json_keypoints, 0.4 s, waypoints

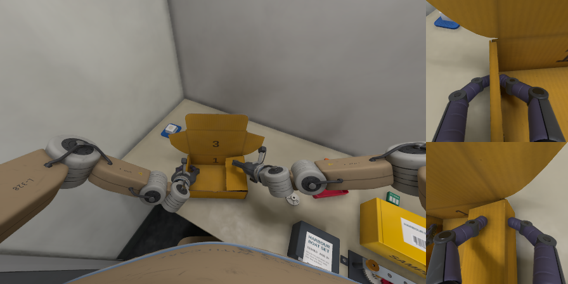R 430 -121 85, 66 27 -70, -3 -93 -38, 30, tips 0 -23 144, 0 24 145. L 439 108 37, 78 -3 -62, -5 -100 -3, 2, tips 0 9 144, 0 -10 145. Base. Head 0 52. Camera 90 -1 661, 62 0 -79, 0 -100 0
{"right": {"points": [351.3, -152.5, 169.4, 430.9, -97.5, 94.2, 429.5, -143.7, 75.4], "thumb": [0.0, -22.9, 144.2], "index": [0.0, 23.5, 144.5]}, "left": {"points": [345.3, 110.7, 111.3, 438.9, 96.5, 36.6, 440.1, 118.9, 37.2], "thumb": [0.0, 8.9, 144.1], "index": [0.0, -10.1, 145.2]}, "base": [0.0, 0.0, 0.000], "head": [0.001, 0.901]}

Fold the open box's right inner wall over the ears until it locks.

{"right": {"points": [348.8, -118.8, 130.8, 431.3, -91.1, 44.9, 429.6, -138.5, 41.2], "thumb": [0.0, -23.6, 144.9], "index": [0.0, 21.6, 145.4]}, "left": {"points": [341.8, 110.2, 101.1, 438.0, 97.4, 29.8, 439.1, 117.6, 30.5], "thumb": [0.0, -16.8, 127.8], "index": [0.0, 30.1, 116.8]}, "base": [0.0, 0.1, 0.000]}
